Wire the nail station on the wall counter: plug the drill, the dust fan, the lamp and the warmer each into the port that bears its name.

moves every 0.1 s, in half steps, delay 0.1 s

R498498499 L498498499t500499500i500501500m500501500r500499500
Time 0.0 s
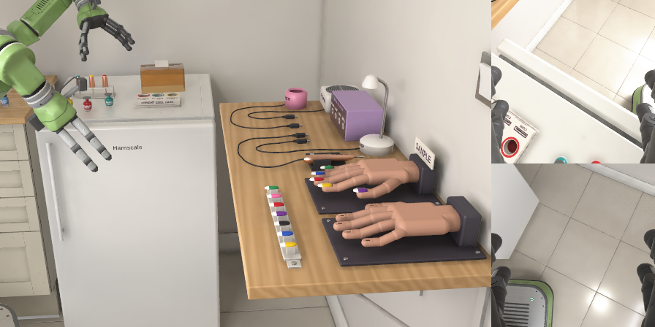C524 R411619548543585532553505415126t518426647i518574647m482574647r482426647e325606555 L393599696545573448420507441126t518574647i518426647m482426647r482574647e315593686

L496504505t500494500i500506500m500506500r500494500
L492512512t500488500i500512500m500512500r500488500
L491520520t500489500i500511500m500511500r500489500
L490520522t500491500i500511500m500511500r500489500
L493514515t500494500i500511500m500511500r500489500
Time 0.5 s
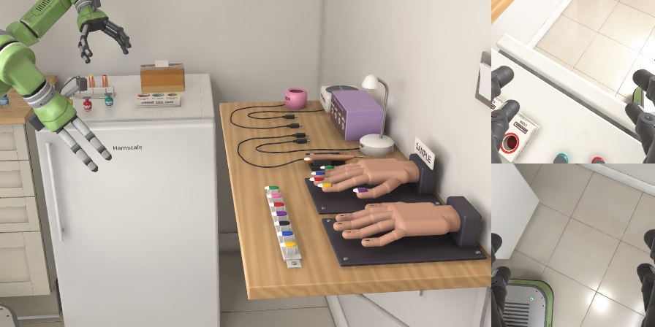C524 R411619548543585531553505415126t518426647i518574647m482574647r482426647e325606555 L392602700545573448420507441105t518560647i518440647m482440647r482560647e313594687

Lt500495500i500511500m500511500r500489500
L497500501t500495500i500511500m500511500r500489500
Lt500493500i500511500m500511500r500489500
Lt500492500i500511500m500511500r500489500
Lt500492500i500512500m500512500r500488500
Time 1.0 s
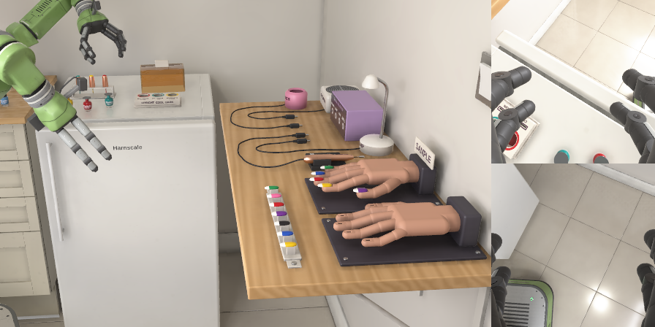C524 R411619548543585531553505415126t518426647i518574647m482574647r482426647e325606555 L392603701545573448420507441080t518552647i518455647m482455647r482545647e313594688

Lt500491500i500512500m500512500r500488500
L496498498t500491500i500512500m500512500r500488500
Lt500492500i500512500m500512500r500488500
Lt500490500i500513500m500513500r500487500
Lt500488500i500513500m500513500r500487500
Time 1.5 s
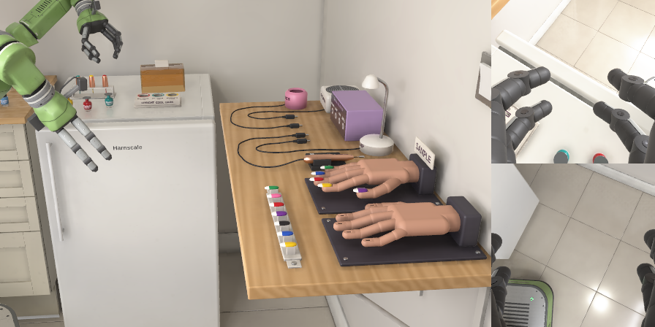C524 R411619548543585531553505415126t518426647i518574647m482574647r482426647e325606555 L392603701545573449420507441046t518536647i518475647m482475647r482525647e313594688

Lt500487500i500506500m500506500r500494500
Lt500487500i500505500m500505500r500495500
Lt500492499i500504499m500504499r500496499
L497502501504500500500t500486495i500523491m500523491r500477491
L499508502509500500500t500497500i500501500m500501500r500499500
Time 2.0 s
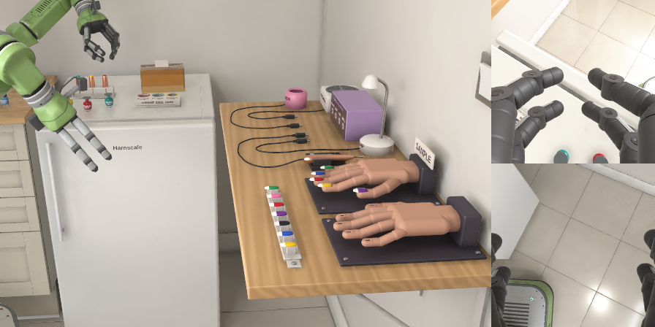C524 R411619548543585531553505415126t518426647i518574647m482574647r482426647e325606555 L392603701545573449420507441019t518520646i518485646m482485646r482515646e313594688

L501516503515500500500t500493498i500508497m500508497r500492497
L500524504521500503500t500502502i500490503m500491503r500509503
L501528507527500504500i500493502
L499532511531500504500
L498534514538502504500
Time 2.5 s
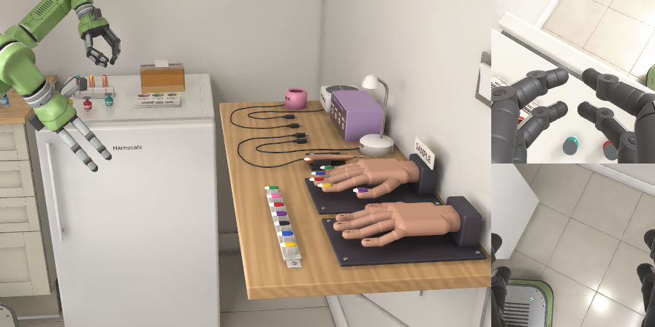C524 R411619548543585531553505415126t518426647i518574647m482574647r482426647e325606555 L392609703543582463420516443013t518516646i518486646m482486646r482514646e313596685

L496532518544502505500
L492528523549502508500
L487522529554504507500
Re502498501 L483514532559504510500e498526462
L477506536565506512500
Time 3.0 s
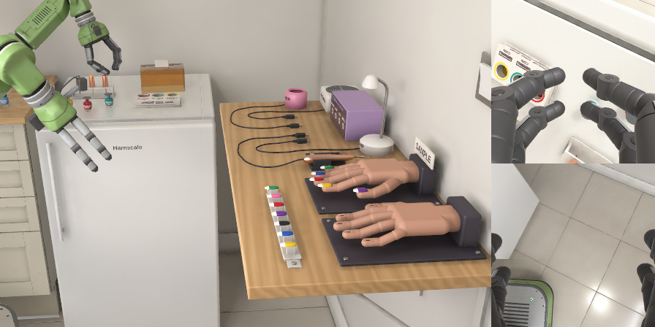C524 R411619548543585531553505415126t518426647i518574647m482574647r482426647e325606555 L391618710538593499417534456015t518516646i518485646m482484646r482516646e312600676

L469500538570510519500
L456500542577518529500
L448504542586530547500
L444496540593542565500
L444476529598548583500
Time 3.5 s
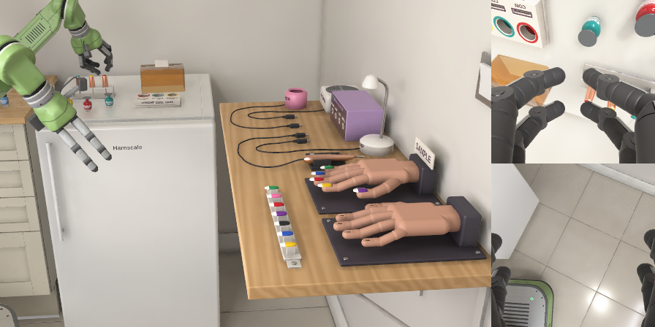C524 R411619548543585531553505415126t518426647i518574647m482574647r482426647e325606555 L380618723520580556403526497015t518516646i518485646m482484646r482516646e308608664

L452450513599548595500
L463422489603548605500
L481396460608544614500
L498378428614536619500
L514366414618524612500e439516474
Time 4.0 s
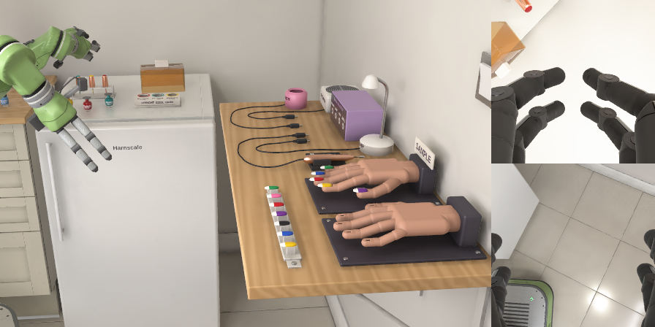C524 R412619548543585531553505415126t518426647i518574647m482574647r482426647e325606555 L371597721509513599431429516015t518516646i518485646m482484646r482516647e295616651

L523362440609512584500e457504493
L527370484592506554500
L533390511577506543500
L537416515570506544500
L542440513563506549500
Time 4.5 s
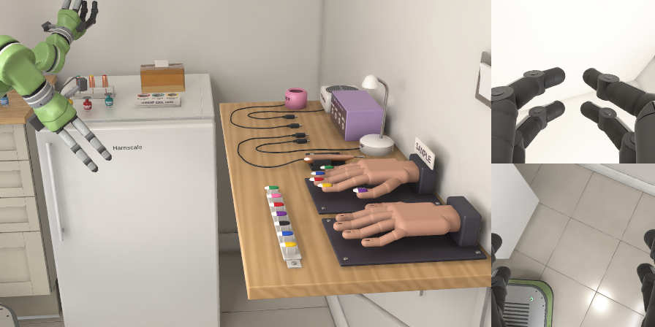C524 R412619548543585531553505416126t518426647i518574647m482574647r482426647e324606555 L380561712533442575488419443016t518516646i518485646m482484647r482516647e286618650

L548468516555504557500
L549496523547504564500
L552522522540504567500
L556536504528510564500
L561540478518520557500
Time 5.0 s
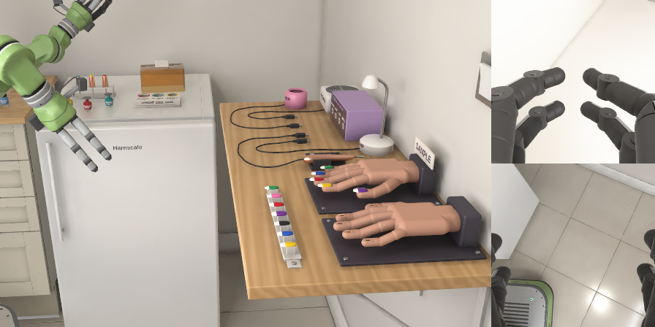C524 R411619548543585531553505415126t518426647i518574647m482574647r482426647e324606555 L393560715565443550519448417016t518516646i518485646m482484647r482516647e285617654

L558542461510524553500
L549550457506522554500e496474498
L536554461504518553500
L523562473502512552500
L513560477501510549500e502490501
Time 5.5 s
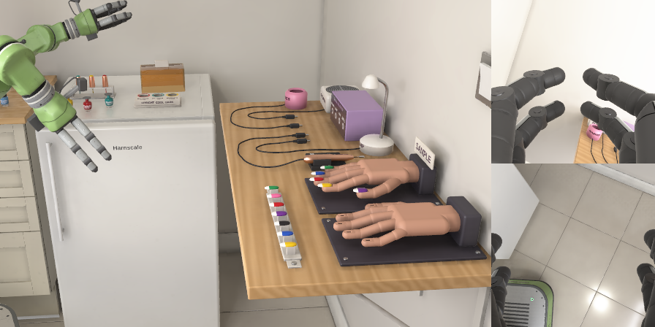C524 R411619548543585532553505415126t518426647i518574647m482574647r482426647e324606555 L408575704593482532525468409016t518516646i518485646m482484647r482516647e283612654

L502562486501506549500e502494501
L493558492500504547500e505494503
L484556497501502545500
L475554502500498542500
L469550505501496540500
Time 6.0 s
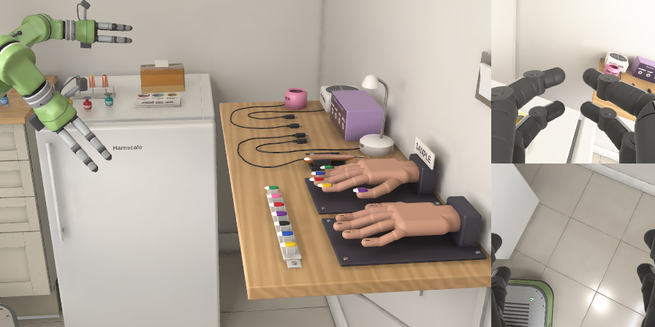C524 R412619548543585531553505415126t518426647i518574647m482574647r482426647e324606555 L406592702593520530533481408016t518516646i518485646m482484647r482516647e283610654

L468544507500494538500
L467538509500494533500e502494501
L464532510502492529500e502498501
L466526511502492525500e502498501
L469520510501494522500e502496501
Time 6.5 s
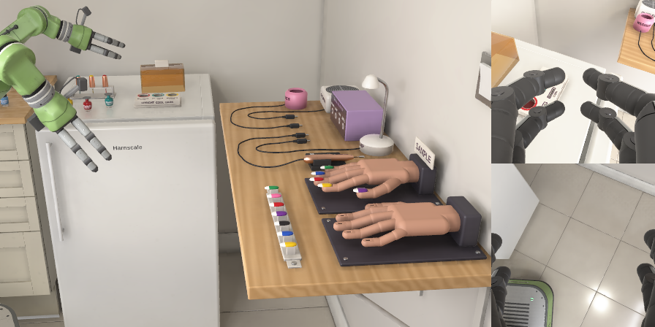C524 R412619548543585532553505415126t518426647i518574647m482574647r482426647e325606555 L397603705582545535543493410015t518516646i518485646m482484647r482516647e283608654

L469516510500494520500e502496501
L474512508501494516500e504498502
L480510506501496512500
L485506504500496509500
L489502504
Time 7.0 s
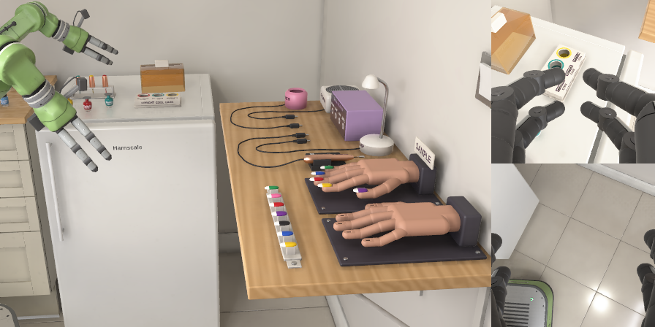C524 R411619548543585531553505415126t518426647i518574647m482574647r482426647e325606555 L391606707574555539547499412015t518516646i518485646m482484647r482516647e283608654

L495500502501500503500
hold
hold
B501499499
B506497496
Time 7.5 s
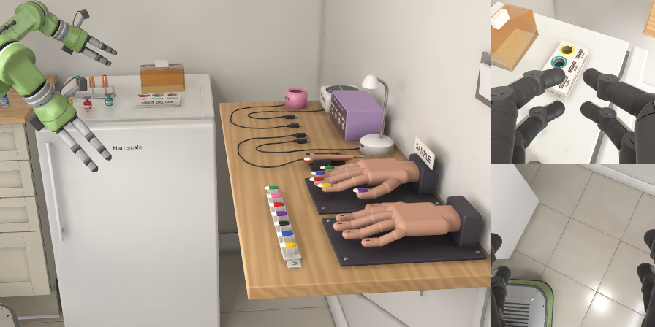C524 R411619548543585531553505415126t518426647i518574647m482574647r482426647e325606555 L391607707573556539547500412015t518516646i518485646m482484647r482516647e283608654

B515492490
B524487484
B532482479
B539478474
B546474469
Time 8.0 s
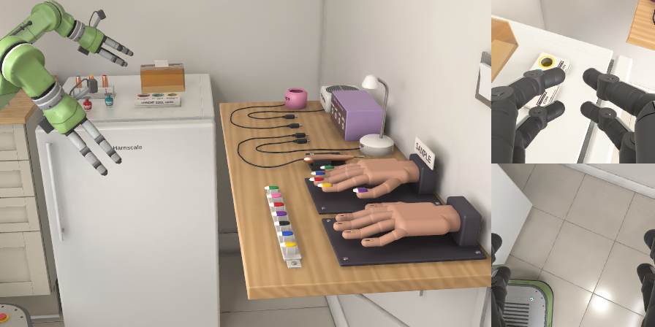C524 R423618539545585529548504412126t518426647i518574647m482574647r482426647e337606551 L412606699576556534541500409015t518516646i518485646m482484647r482516647e302608653

B551471465
B555469463
B558467461
B559466460
B559465459
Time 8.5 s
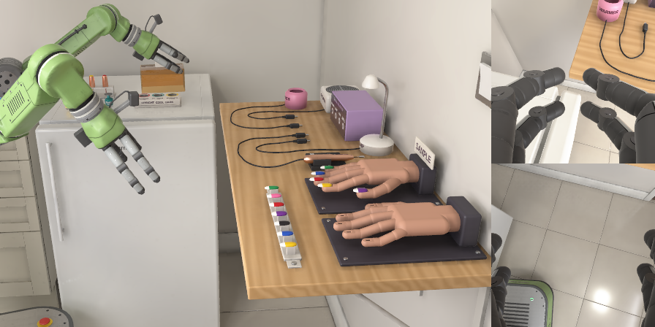C524 R445619520548585523537504407126t518426647i518574647m482574647r482426647e358606543 L454607680579556525530500405016t518516646i518485646m482484647r482516647e334608648

B558466460
B556468462
B552471465
B547473468
B540477472
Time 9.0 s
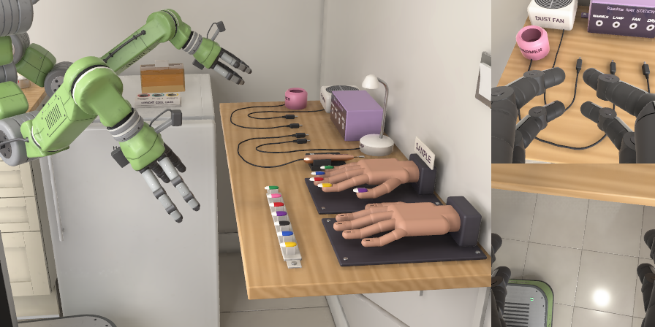C524 R469619492550585516523505403126t518426647i518574647m482574647r482426647e389606527 L502607649582556513516500401016t518516646i518485646m482484647r482516647e382608634

B534481477
B526486483
B518490488
B508495494
hold
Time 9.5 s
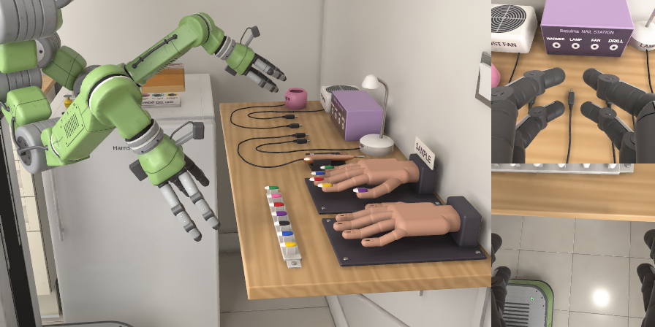C524 R477619480551585513517505402126t518426647i518574647m482574647r482426647e399606520 L519607635582556508510500400016t518516646i518485646m482484647r482516647e398608627

R494496504
hold
hold
hold
hold
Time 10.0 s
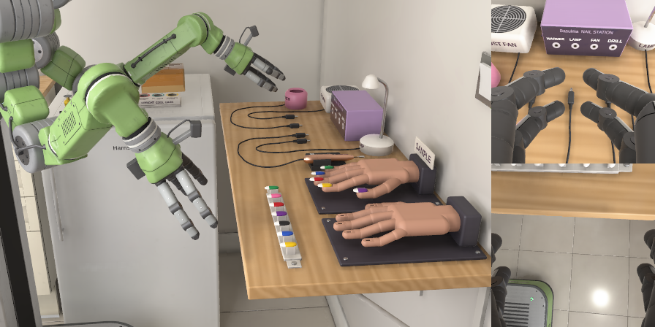C524 R476619481551585513517504402126t518426647i518574647m482574647r482426647e399606520 L518607636583556508510500400016t518516646i518485646m482484647r482516647e398608627

hold
hold
hold
hold
L500494502500500498500
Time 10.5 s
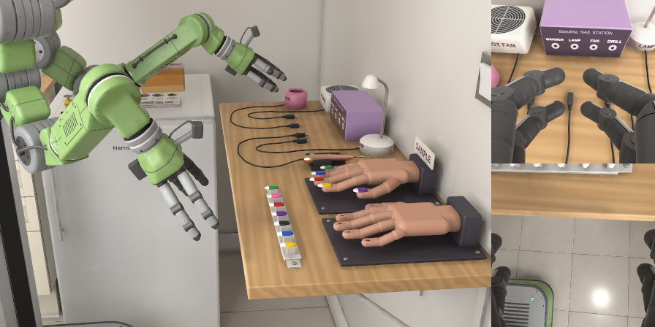C524 R476619481551585513517505402126t518426647i518574647m482574647r482426647e399606520 L518607636583556508510500400016t518516646i518485646m482484647r482516647e398608627

L504490502500502496500
L508504506500504494500
L514526511500504490500
L511552513500504490500
L508570508500504492500
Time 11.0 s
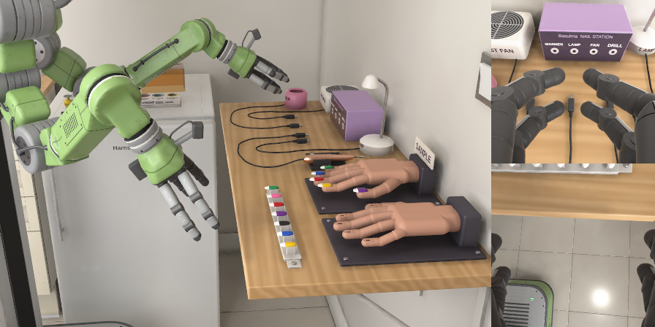C524 R477619481551585513517505402126t518426647i518574647m482574647r482426647e399606520 L521611637586551506507500400016t518516646i518485646m482484647r482516647e397610628

L504574504500502494500
L502566504
L500552502
L500540502
L498526500
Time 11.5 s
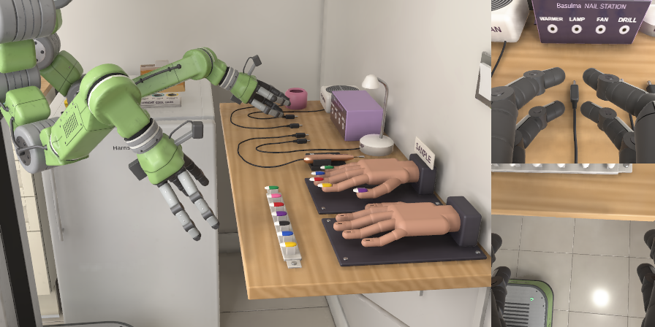C524 R477619481551585513517505402126t518426647i518574647m482574647r482426647e399606520 L522626638587549505506500400016t518516646i518485646m482484647r482516647e393614628

L498518500
hold
hold
hold
L502500502
L508502500
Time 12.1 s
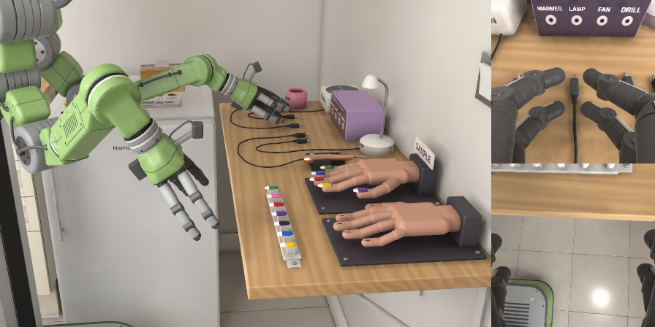C524 R477619481551585513517505402126t518426647i518574647m482574647r482426647e399606520 L522629638587549505506500400016t518516646i518485646m482484647r482516647e392615628

L516508499
L522514499500498500500
L518518501
L508520500
L500516500
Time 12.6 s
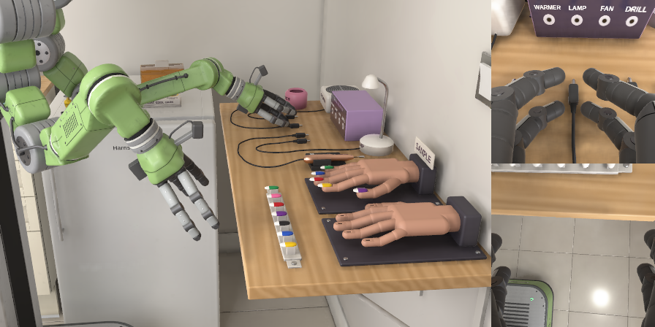C524 R477619481551585513517505402126t518426647i518574647m482574647r482426647e399606520 L527633638587549506507500400016t518516646i518485646m482484647r482516647e396615628

L498508500
L498504500
hold
hold
hold
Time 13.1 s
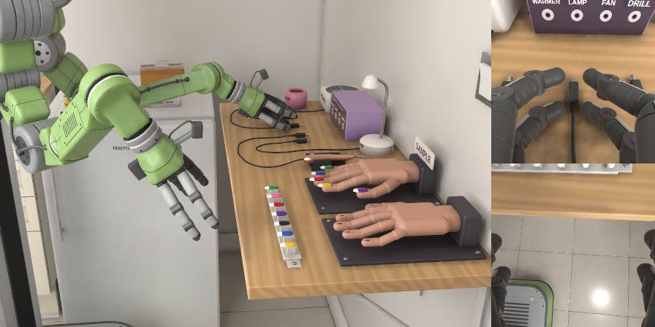C524 R476619481551585513517505402126t518426647i518574647m482574647r482426647e399606520 L527634638587548506507500400016t518516646i518485646m482484646r482516646e396615628

L500502500t500498500i500502500m500502500r500498500
Lt500495500i500504500m500505500r500496500
Li500504500r500496500
Lt500495500i500504500m500505500r500495500
Lt500496500i500505500m500505500r500495500
Lt500496500m500506500r500495500
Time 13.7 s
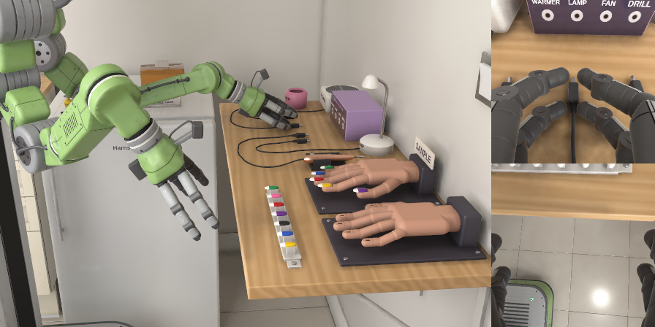C524 R477619481551585513517505402126t518426647i518574647m482574647r482426647e399606520 L527634638587548506507500400004t518509646i518490646m482488647r482510647e397615628

Lt500495500i500505500m500506499r500495500
Lt500496500i500505500m500504499r500498500
Lt500491495i500515493m500517492r500484492
Lt500485491i500523486m500526486r500476486
Lt500481489i500527483m500531483r500471483
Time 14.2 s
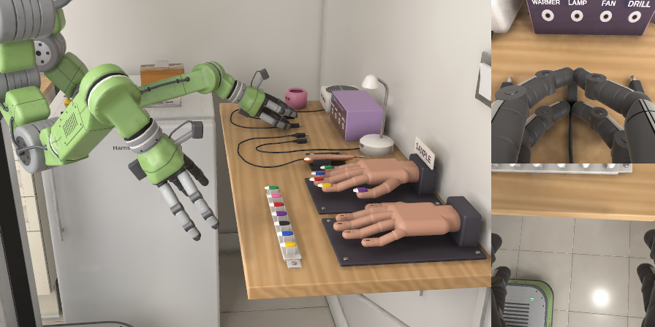C524 R477619481551585513517505402126t518426647i518574647m482574647r482426647e399606520 L527634638587548506507500400000t518505646i518494646m482490647r482507646e397615628

Lt500468477i500543463m500547462r500455463
Lt500461466i500550447m500554445r500448446
Lt500461467
L498498500t500462468i500550448
L498492502
L502480504
